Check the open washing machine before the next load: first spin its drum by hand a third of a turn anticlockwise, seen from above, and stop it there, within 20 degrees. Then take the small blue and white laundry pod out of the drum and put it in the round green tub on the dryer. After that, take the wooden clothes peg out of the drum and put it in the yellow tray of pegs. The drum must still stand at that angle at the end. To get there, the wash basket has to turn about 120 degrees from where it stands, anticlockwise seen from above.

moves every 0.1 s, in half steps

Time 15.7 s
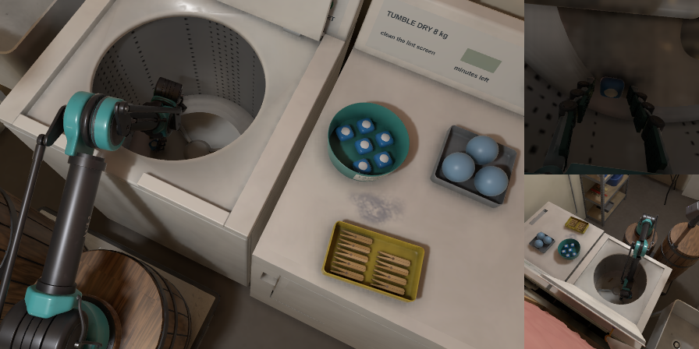C568 R415845415470593478546494411052

hold
hold
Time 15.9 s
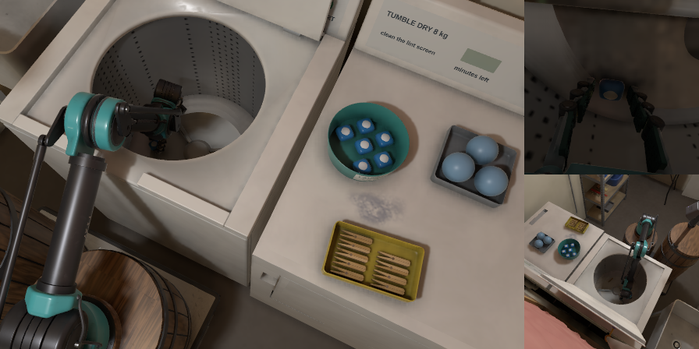C568 R415846415470593478546494411052

R500496500500500500477
hold
hold
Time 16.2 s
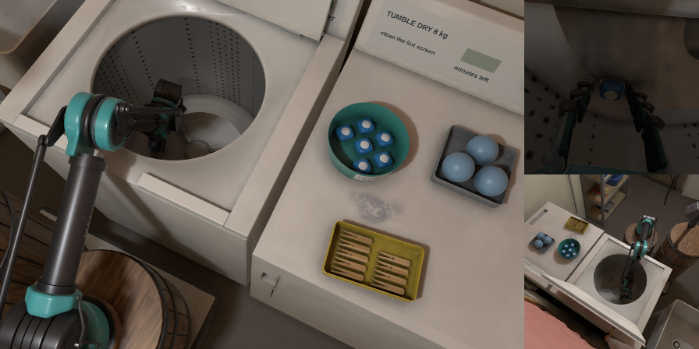C568 R415846415469593478546494411052

hold
hold
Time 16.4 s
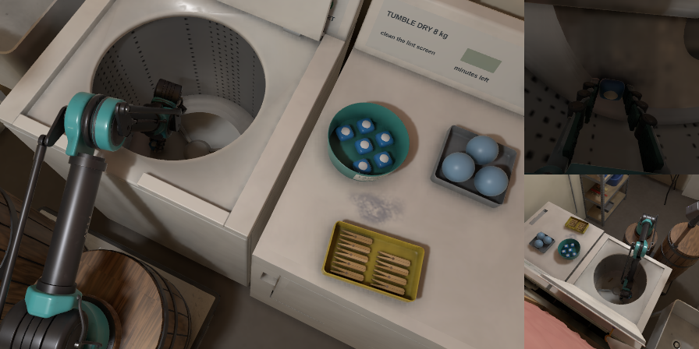C568 R415846415469593478546494411035

hold
R500496500
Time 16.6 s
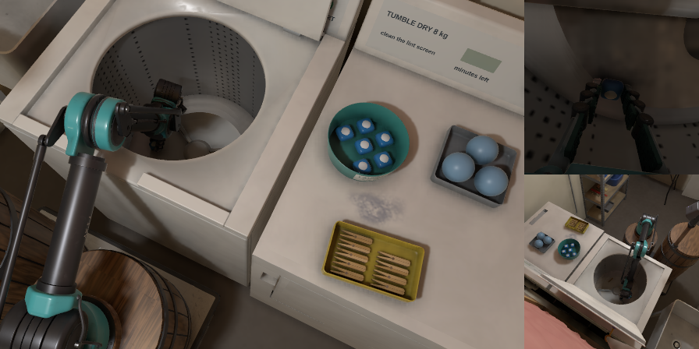C568 R415846415469593478546494411031

R504484503
R507470505
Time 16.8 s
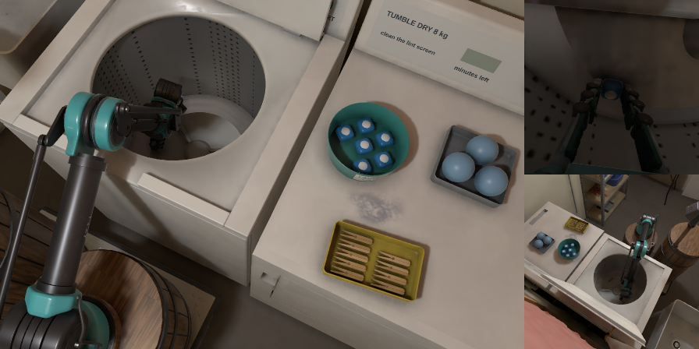C568 R415845415469593478546494411030

R514452509
R517442511
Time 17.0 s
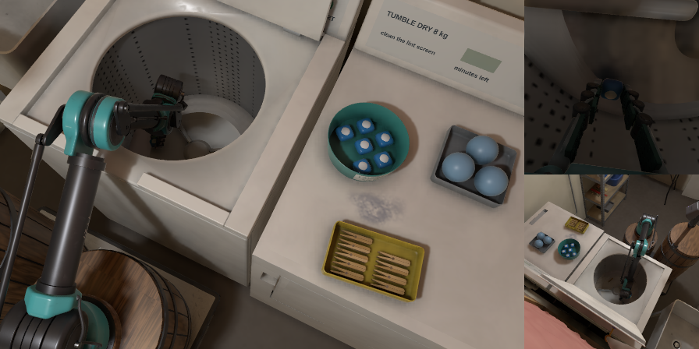C568 R417840416469593478546494411030

R517446511
R511460508
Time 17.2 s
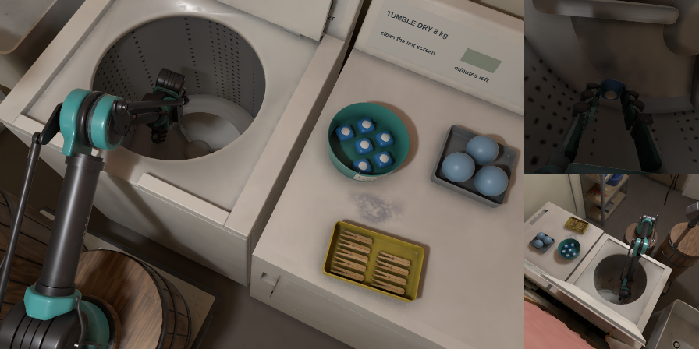C568 R419834418469593478546494411030

R505478504
hold
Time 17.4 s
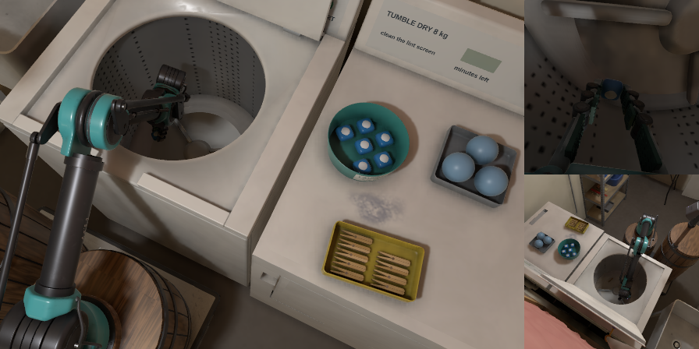C568 R419832418469593478546494411030

hold
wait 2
R516496496498502496500
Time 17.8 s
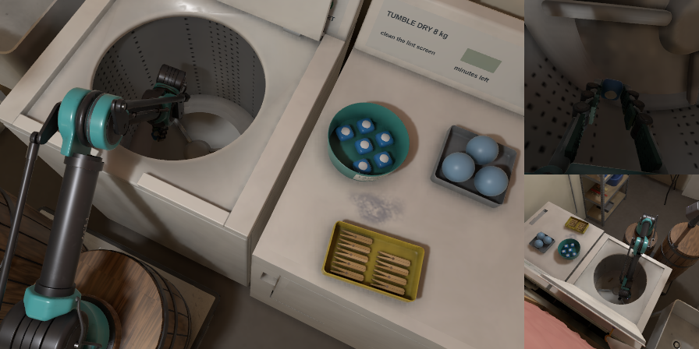C568 R419832418469593478546494411030

R534496492496508488500
R558496486496514479500
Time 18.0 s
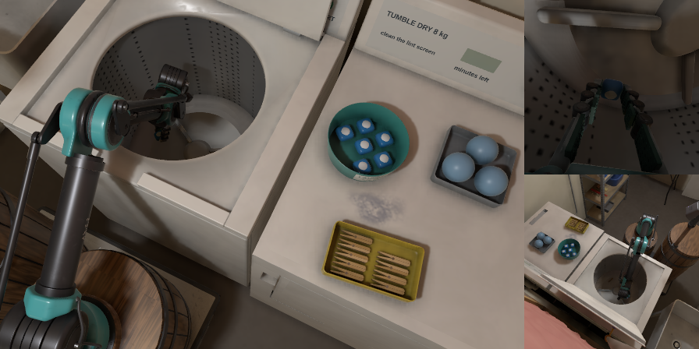C568 R423832418472593478543491410030

R580494481497518472500
R599492478496522466500
